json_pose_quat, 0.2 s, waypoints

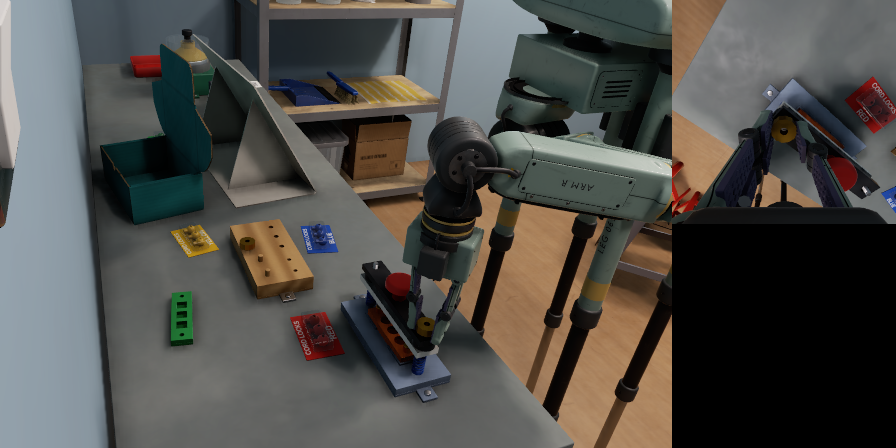R 559 265 113, -1 -1 -100, 67 -75 0, 25. Base. Camera 920 764 611, -34 -79 -51, -93 35 7
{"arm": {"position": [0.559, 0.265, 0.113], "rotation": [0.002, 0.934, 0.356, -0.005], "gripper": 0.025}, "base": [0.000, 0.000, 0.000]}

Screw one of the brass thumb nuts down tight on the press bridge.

{"arm": {"rotation": [0.003, 0.937, 0.348, -0.001], "gripper": 0.036}}
